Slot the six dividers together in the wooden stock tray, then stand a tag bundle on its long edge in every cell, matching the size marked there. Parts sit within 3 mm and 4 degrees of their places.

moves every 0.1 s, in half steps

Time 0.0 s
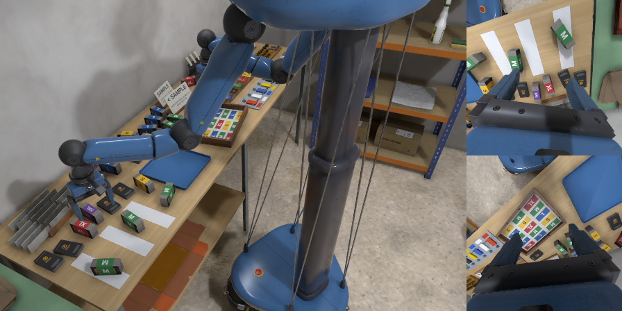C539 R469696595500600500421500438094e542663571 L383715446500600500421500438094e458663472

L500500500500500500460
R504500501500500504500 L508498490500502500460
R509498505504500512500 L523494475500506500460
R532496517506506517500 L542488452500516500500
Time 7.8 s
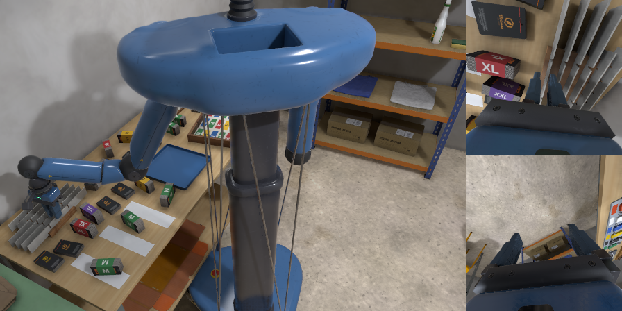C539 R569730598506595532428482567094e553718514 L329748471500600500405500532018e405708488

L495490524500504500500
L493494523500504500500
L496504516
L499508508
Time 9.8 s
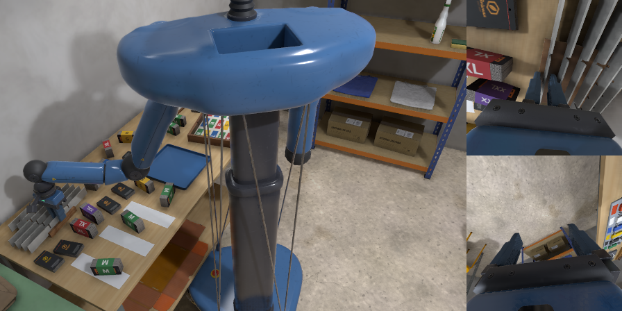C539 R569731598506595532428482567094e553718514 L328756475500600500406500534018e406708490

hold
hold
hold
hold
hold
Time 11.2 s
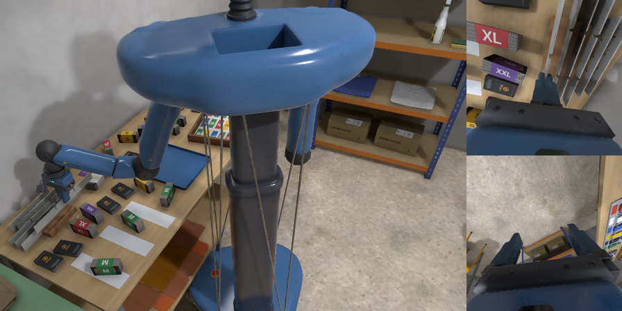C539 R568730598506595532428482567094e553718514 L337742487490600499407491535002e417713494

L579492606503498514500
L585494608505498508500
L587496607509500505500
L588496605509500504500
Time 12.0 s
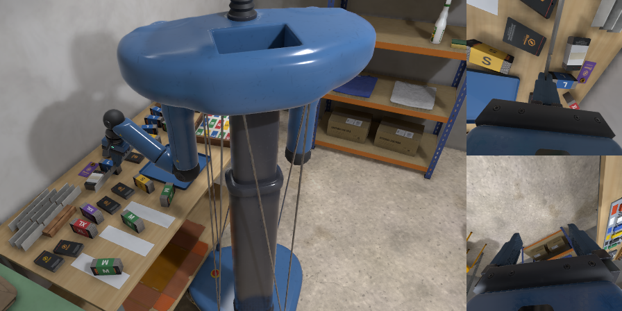C539 R569731598506595532428482567094e553718514 L376739533480598509408479532002e450718495

L598496602513500494500
L598498600514502492500
L601498599512502492500
L602498597509500488500
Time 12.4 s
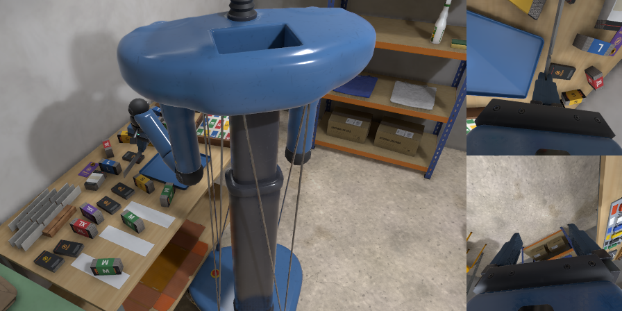C539 R569731598506595532428482567094e553718514 L395738552484597516407479530002e452718490

L604496596509500488500
L607498595507500488500
L607500595505500487500
L608500593502500488500
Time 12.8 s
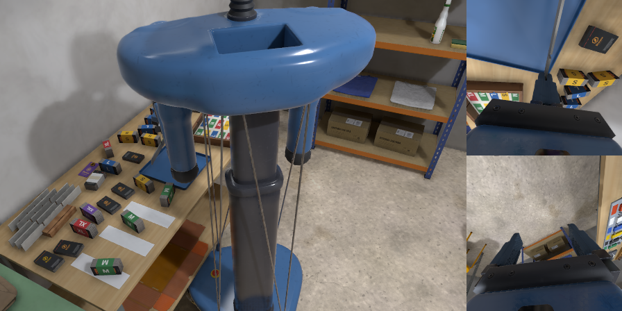C539 R569731598506595532428482567094e553718514 L421738575492597521405486529002e447718496

L609500590502500488500
L610500588500500489500
L610500588497500490500
L612500587495500492500
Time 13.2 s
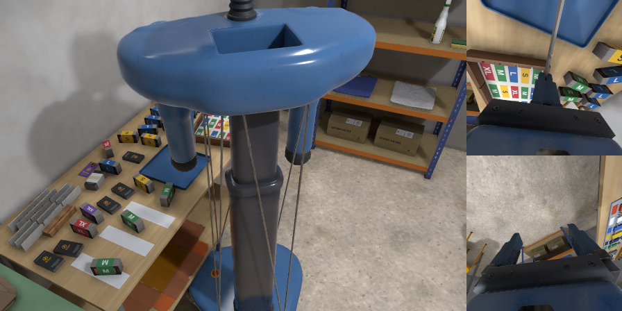C539 R569731598506595532428482567094e553718514 L445738594498598521405492529002e447717511

L614500583492500493500
L613500578490500494500
L610500575486500497500
L602502568486500499500
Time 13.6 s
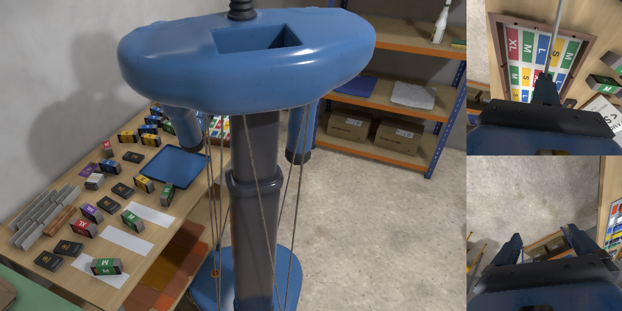C539 R569731598506595532428482567094e553718514 L470738611502599512404498529002e454711532

L589506558485500501500
L569514544484500502500
L550520532489500502500
L534526522493500502500
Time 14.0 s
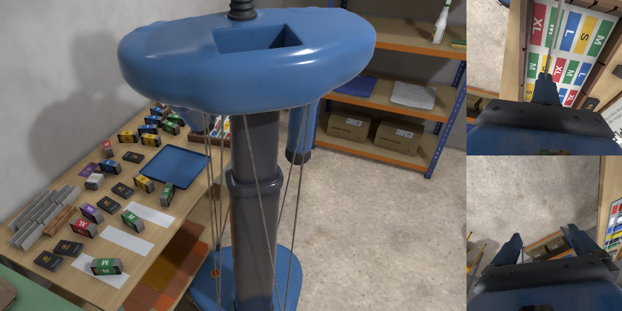C539 R569731598506595532428482567094e553718514 L486741621500600501404500529002e462702546

L521528512
L510524508
L503516503
hold
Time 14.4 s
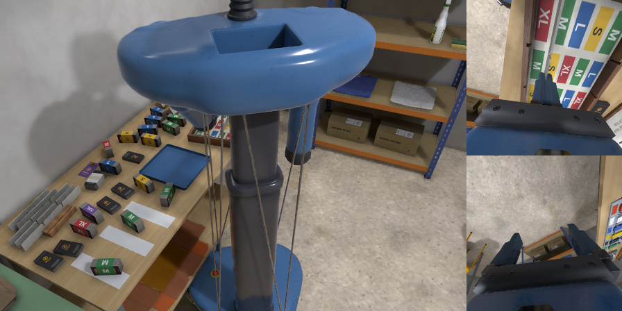C539 R569731598506595532428482567094e553718514 L489746623500600500404500529002e464700548

hold
hold
L499506497
L500512496
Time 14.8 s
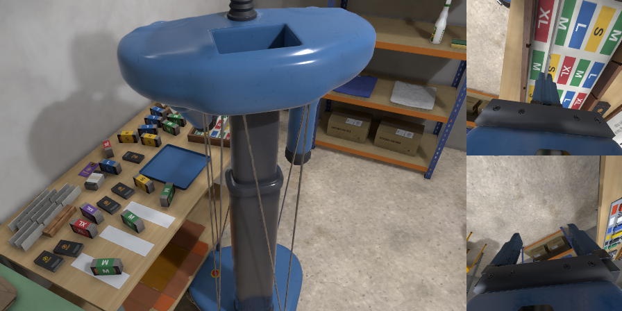C539 R569731598506595532428482567094e553718514 L488747622500600500404500529002e464701548

L500514496
L501512498
L500510500
L500506500
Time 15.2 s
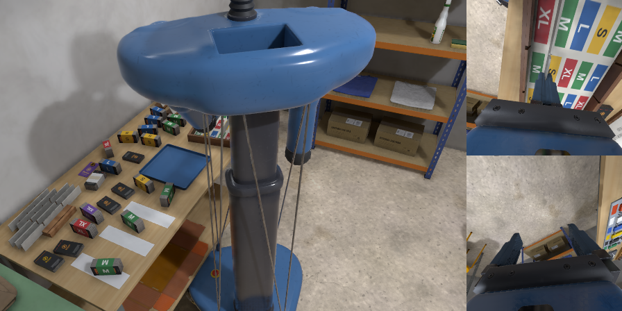C539 R569731598506595532428482567094e553718514 L489750622500600500404500529002e464701547

L500502500
hold
hold
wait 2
L500508500
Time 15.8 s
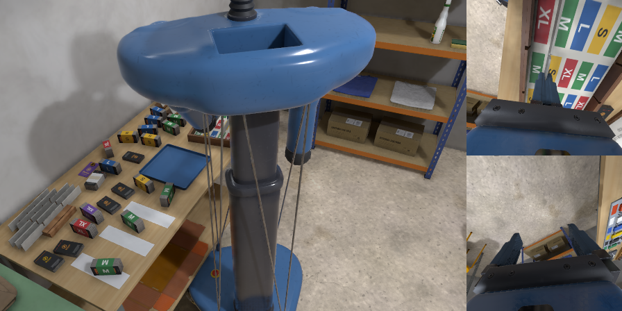C539 R569731598506595532428482567094e553718514 L489750622500600500404500529002e463701547

L500518500
L500522500
L500522500
L500516500
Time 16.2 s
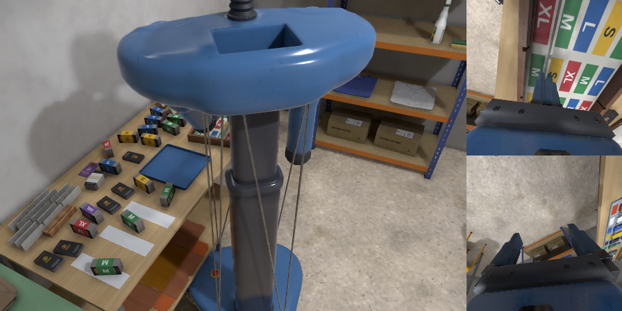C539 R569731598506595532428482567094e553718514 L489755622500600500404500529002e463701547

L500510500
L500504500
hold
hold
L500502500498500499516
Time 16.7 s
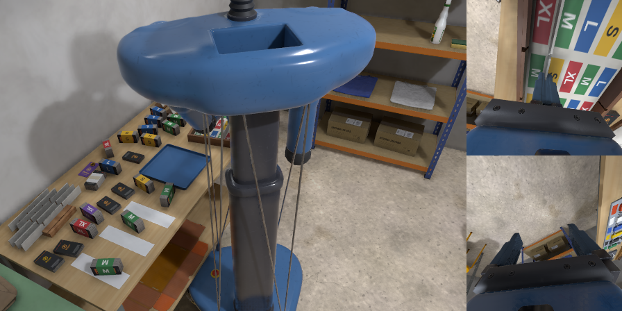C539 R569731598506595532428482567094e553718514 L489756622500600501404500529002e463702546

hold
hold
hold
hold
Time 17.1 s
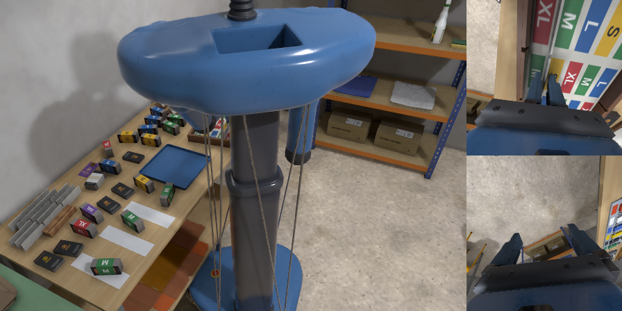C539 R569731598506595532428482567094e553718514 L489756622500600500404500529018e463702546

hold
L501488498
L499470497
L488456491500498500500
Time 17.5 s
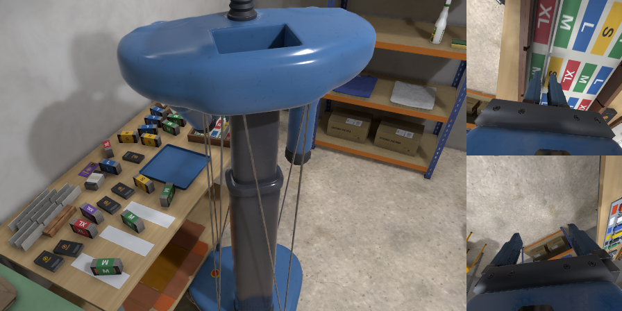C539 R569731598506595532428482567094e553718514 L488752622500600500404500529018e463701547

L469450481500494500500
L441456464503486499500
L414472450509476499500
L396486436511466498500
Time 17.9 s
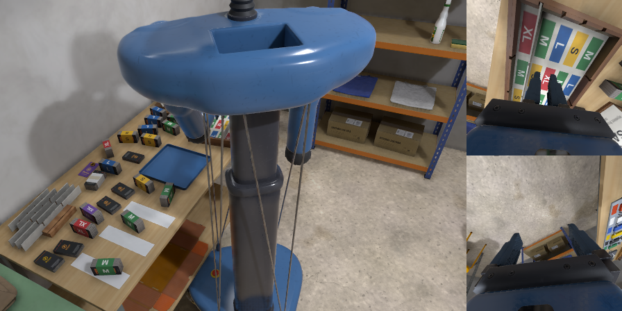C539 R569731598506595532428482567094e553718514 L474744614501600505401500515018e457707539

L388494429512460496500
L385498425512454496500
L386498424510448497500
L387498422507444498500
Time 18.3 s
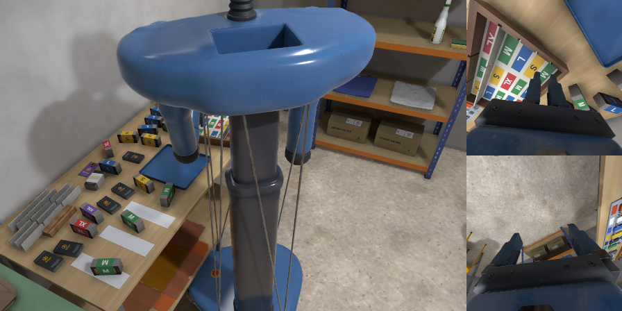C539 R569731598506595532428482567094e553718514 L448743597501599514402504479018e448716518

L387498422505440498500
L387498420505436498500
L389498416505434498500
L390498414503432499500
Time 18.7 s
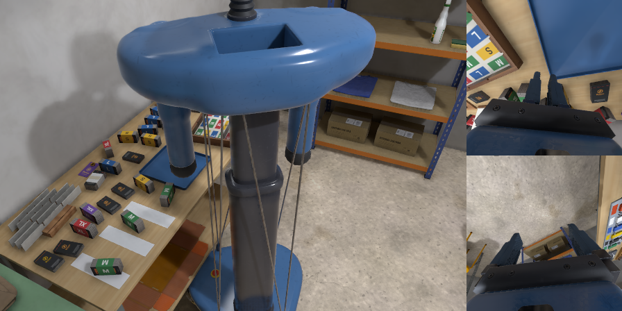C539 R569731598506595532428482567094e553718514 L424742579496598517423508436018e446718501

L390498414503430499500
L390498412503428499500
L391498410503428499500
L392498407503428499500
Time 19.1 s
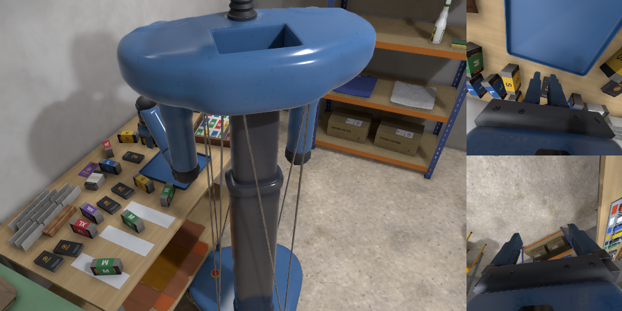C539 R569731598506595532428482567094e553718514 L400741560489598516467511406018e449718494

L392498407503428499500
L395498406501428498500
L396498404501428498500
L396498402503430499500
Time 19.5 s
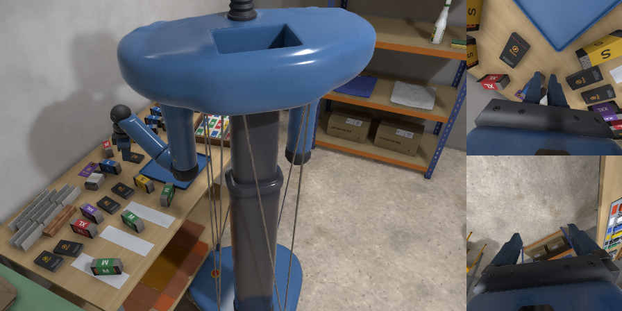C539 R569731598506595532428482567094e553718514 L377741540485598511520514403018e448718496

L399498401502432501500
L400498399500434500500
L403498396501436498500
L403498396501440496500
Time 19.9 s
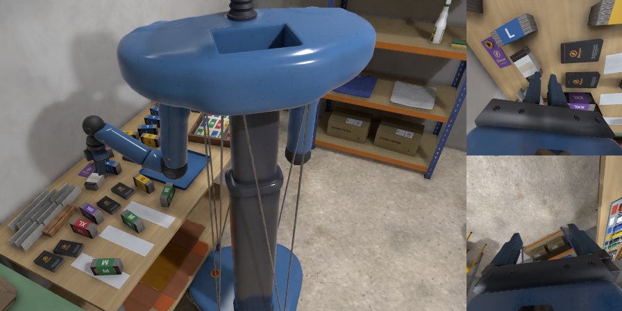C539 R569731598506595532428482567094e553718514 L358740521483598505559514421018e438718499

L406498395501444496500
L408496394502450494500
L410496394500454494500
L415498398499460491500
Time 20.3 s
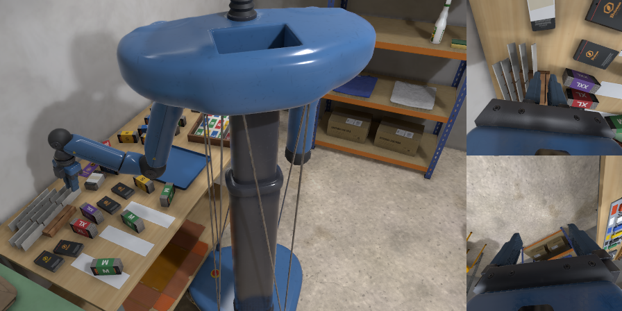C539 R569731598506595532428482567094e553718514 L336740495488599500587511453018e419714497

L425502406501468487500
L438508422501478486500
L454516441499488487500
L471524459500494489500
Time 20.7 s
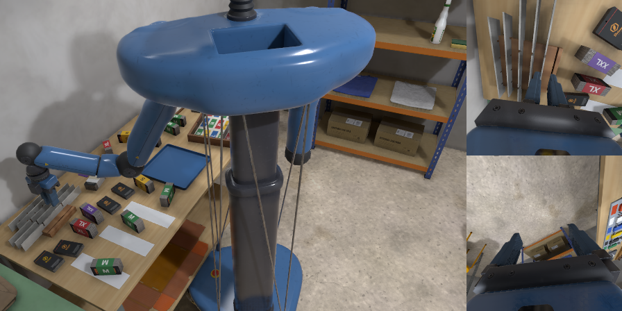C539 R568730598506595532428482567094e553718514 L325742481498600500594502465018e402706491

L482530474
L490528487
L495520496
L498512499
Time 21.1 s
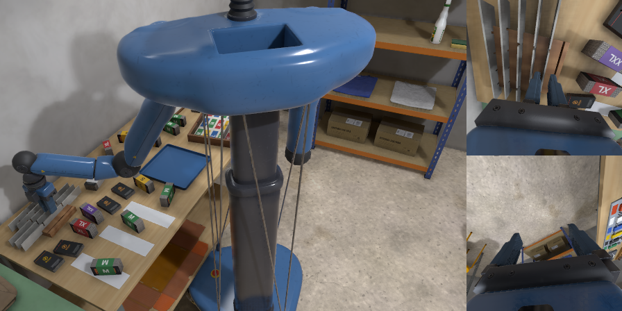C539 R569731598506595532428482567094e553718514 L322748478500600500594500466018e399705489

hold
hold
hold
L502504501
L502512501500502500500
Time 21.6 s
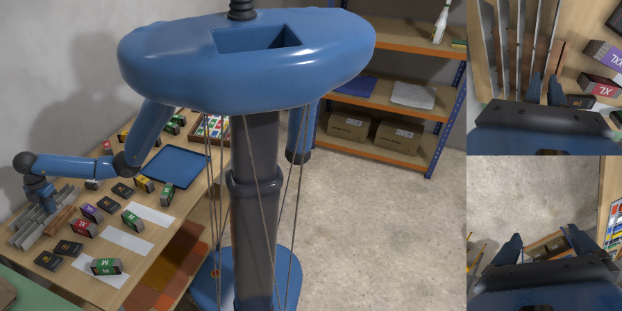C539 R569731598506595532428482567094e553718514 L322749478500600500594500466018e400705490

L500522500
L500528500
L502528501
L500522500
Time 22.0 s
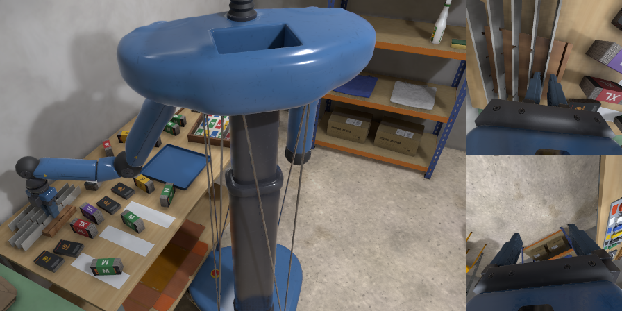C539 R569731598506595532428482567094e553718514 L322754478500600500594500465018e401705490

L500512500
hold
hold
L500498500500500500482
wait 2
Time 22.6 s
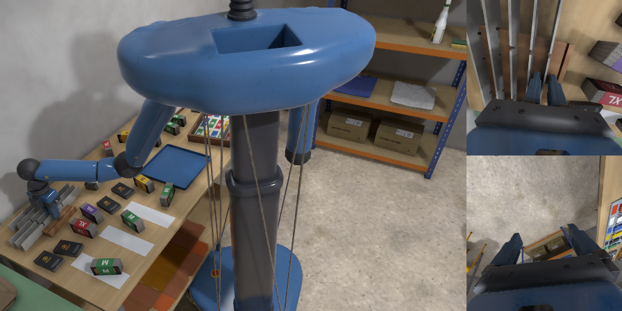C539 R569731598506595532428482567094e553718514 L322756478500600500594500465018e401705490

hold
hold
hold
hold
hold
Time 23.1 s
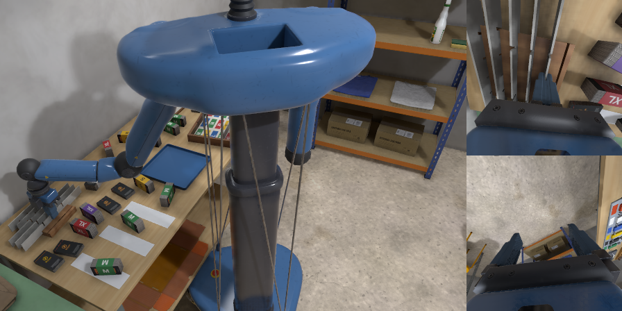C539 R569731598506595532428482567094e553718514 L322756478500600500594500465002e401705490

L500480500
L501460503
L511448515500502500500
L524446533499506502500
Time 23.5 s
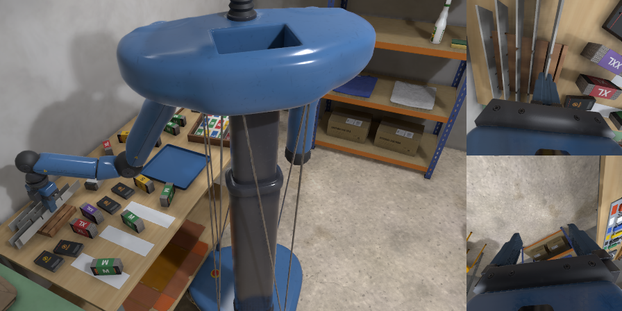C539 R568730598506595532428482567094e553718514 L324747480499600500593501464002e401705490

L541458559499516508500
L557474580499526514500
L570488596499534514500
L577494605498542512500
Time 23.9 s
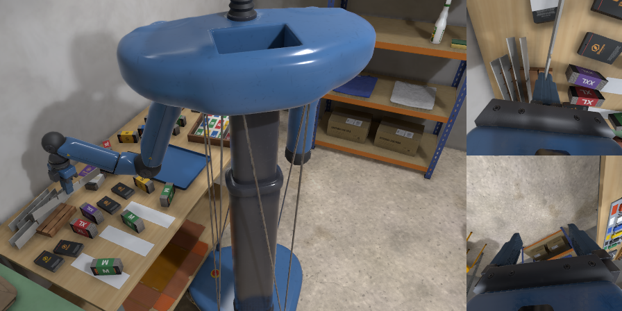C539 R569731598506595532428482567094e553718514 L335742495490599500585508448002e415712496

L583498607498548510500
L585498606499552508500
L585498606500558506500
L588498605499562504500
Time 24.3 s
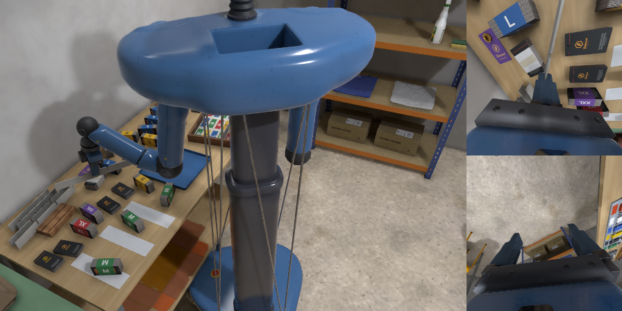C539 R569731598506595532428482567094e553718514 L353741519483599503558513419002e433717500

L591498604499564504500
L591498604499568504500
L593498603499570504500
L594498601499570504500
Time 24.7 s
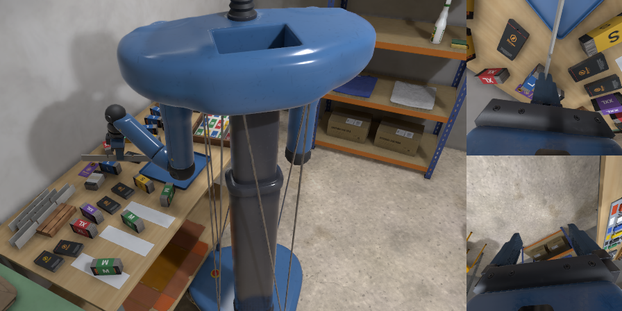C539 R569731598506595532428482567094e553718514 L376740544483598510505511401002e445718498

L596498602497572503500
L598498600497574503500
L600498597499574502500
L601498595499574502500
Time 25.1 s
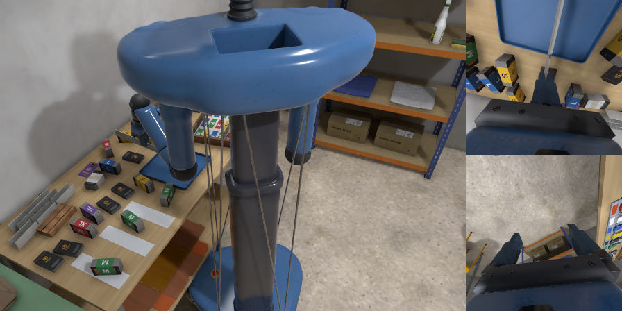C539 R569731598506595532428482567094e553718514 L398739565488598516451508413002e447718497

L602498596497572503500
L603498594497572503500
L606498593499570504500
L606498591497568503500
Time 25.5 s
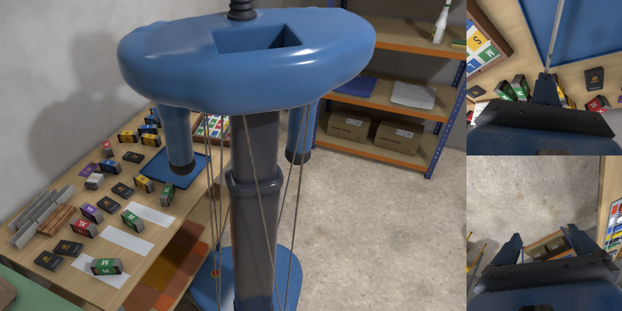C539 R569731598506595532428482567094e553718514 L421739585493598519414504450002e444718504

L607498589497566503500
L608498587497562501500
L610498586495558502500
L611496584493554502500
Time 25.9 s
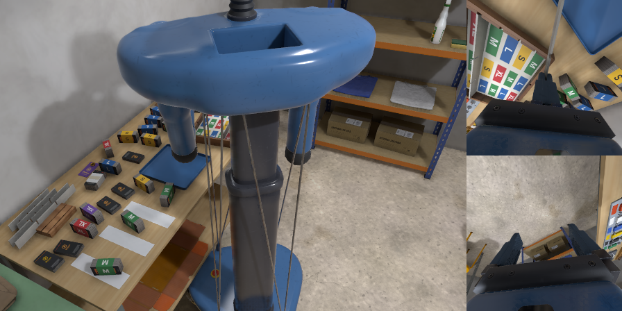C539 R569731598506595532428482567094e553718514 L445738603499599516400500493002e446715519

L611496579491550501500
L610498577490544503500
L602500570489536502500
L590504561487528501500
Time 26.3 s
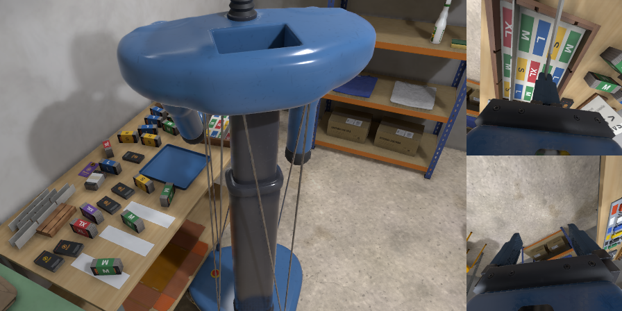C539 R569731598506595532428482567094e553718514 L468738618501600507403499523002e453708538

L570510546487518501500
L552518533489508502500
L534526522
L521528512498500499500
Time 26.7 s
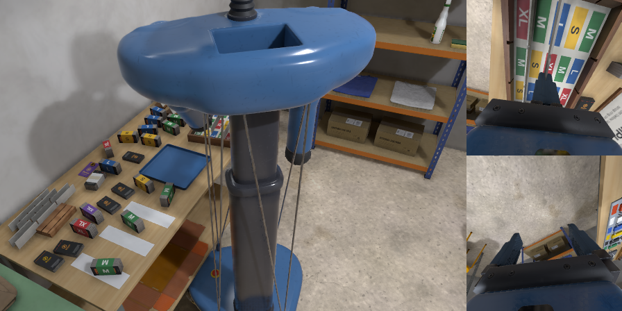C539 R569731598506595532428482567094e553718514 L478743625500600500404500529002e459701549

L510522506
L503514503
L500508500
hold
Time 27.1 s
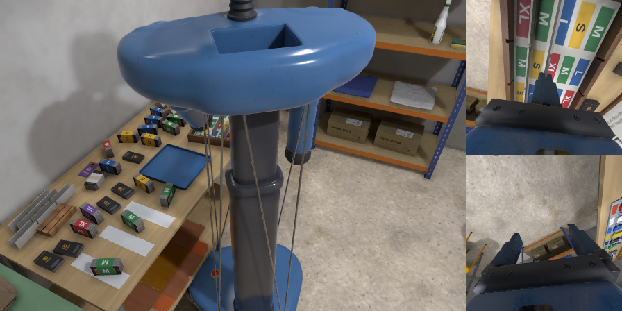C539 R569731598506595532428482567094e553718514 L479746625500600500404500529002e460700549

hold
hold
L501504498
L501510498
L501514498
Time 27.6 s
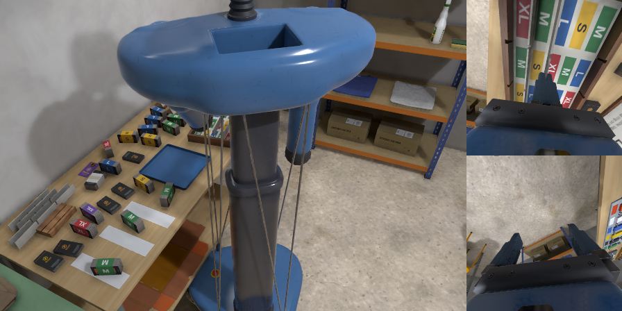C539 R569731598506595532428482567094e553718514 L479747625500600500404500529002e460701549

L499514497
L499510497
L500506500
hold
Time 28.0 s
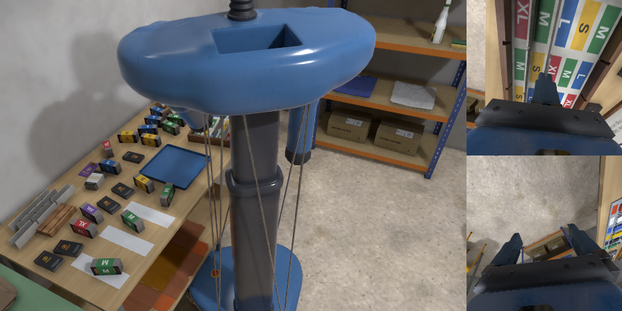C539 R569731598506595532428482567094e553718514 L479750625500600500404500529002e460701548

hold
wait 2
L500508500
L500518500
L500522500
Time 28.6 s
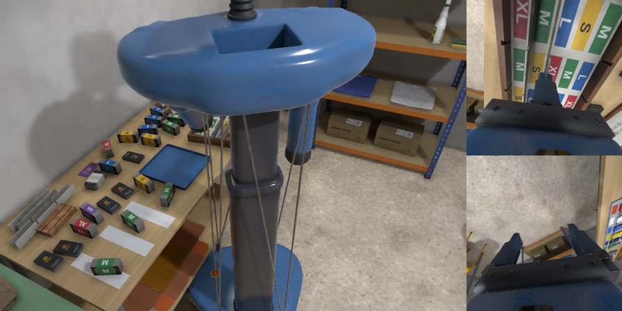C539 R569731598506595532428482567094e553718514 L479751625500600500404500529002e460701548

L500522500
L500516500
L500512500
hold
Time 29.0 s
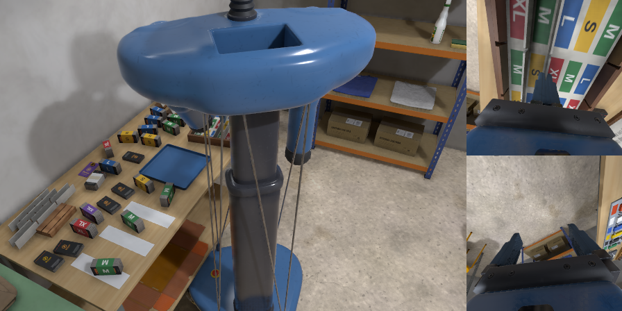C539 R569731598506595532428482567094e553718514 L479755625500600500404500529002e460701548

hold
hold
L498500499500500500516
hold
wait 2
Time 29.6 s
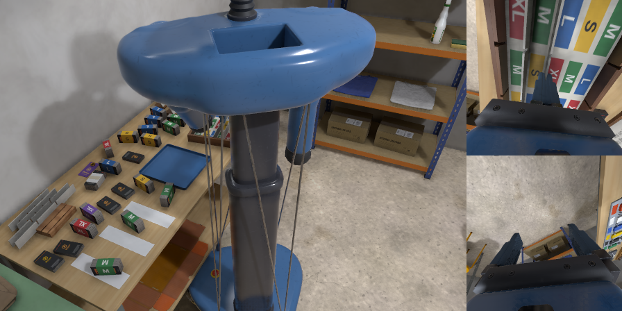C539 R569731598506595532428482567094e553718514 L479756625500600500404500529002e460701548

hold
hold
L502488501
L503470499
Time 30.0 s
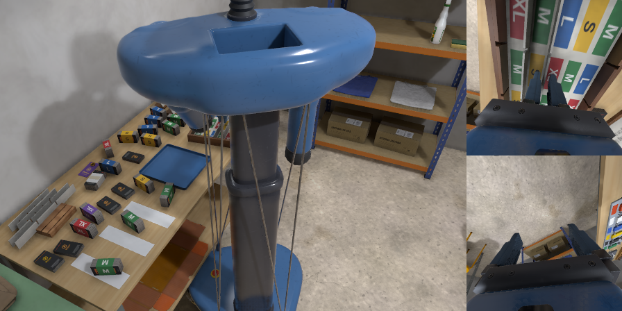C539 R569731598506595532428482567094e553718514 L479754625500600500404500529018e460701548

L491456490500498500500
L473450477500496500500
L452458458504488500500
L430472438509478499500
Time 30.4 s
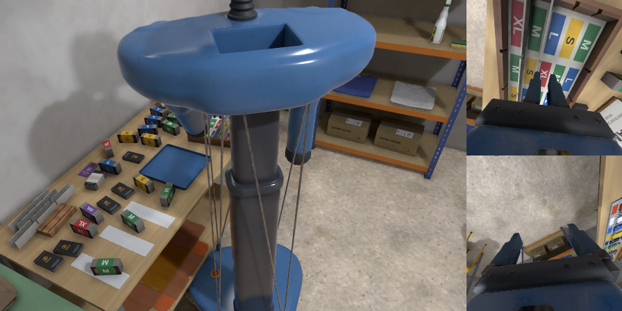C539 R569731598506595532428482567094e553718514 L472744619500600503402500522018e457705543

L412486423511468498500
L402494415512460496500
L399498412512452496500
L397498411510448497500
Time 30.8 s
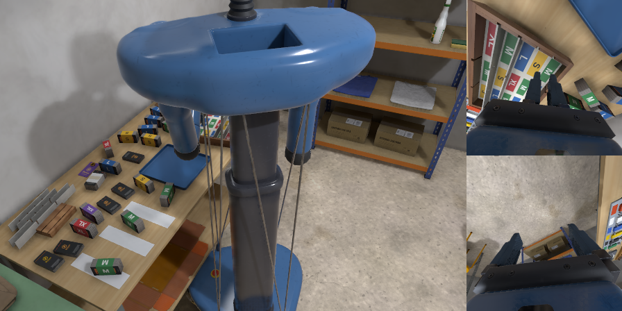C539 R568731598506595532428482567094e553718514 L450743600501599513400502490018e448715522

L397498411507444498500
L397498411507440498500
L396498408505436498500
L394498407503434497500
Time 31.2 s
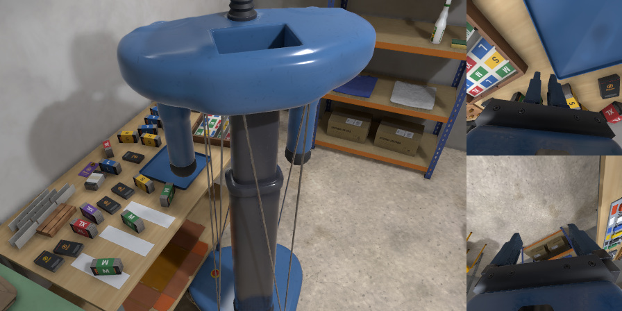C539 R569731598506595532428482567094e553718514 L427742581497598517415506447018e446718502

L394498407503432497500
L396498408503430499500
L396498408503428499500
L394498407501426498500
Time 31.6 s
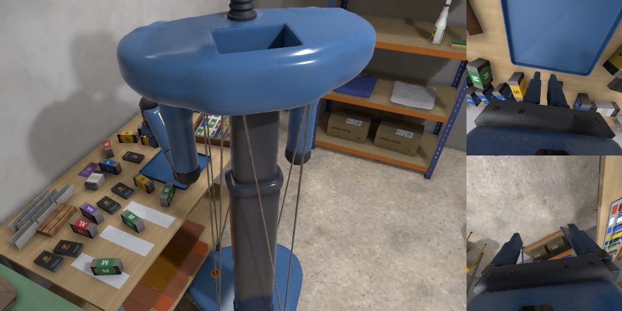C539 R569731598506595532428482567094e553718514 L404741560491598516454510412018e450718492

L394500407501426498500
L395500406502426501500
L393498405502428501500
L393498405503428499500
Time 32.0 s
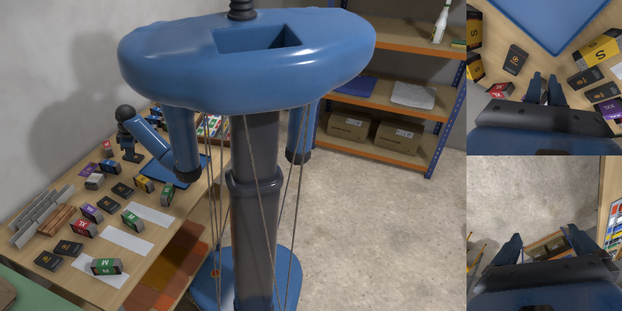C539 R569731598506595532428482567094e553718514 L381741540485598511507513401018e451718494

L395498406503430499500
L395498406501432498500
L395498406501434498500
L396498404501436496500
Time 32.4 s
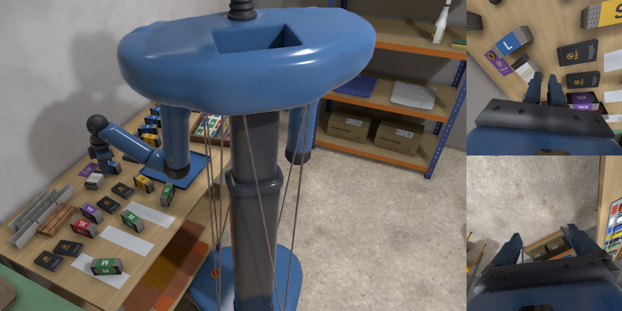C539 R569731598506595532428482567094e553718514 L359740520483598505554514417018e440718499

L396496404501440496500
L398496404501444496500
L399498405502448494500
L399498407502454490500
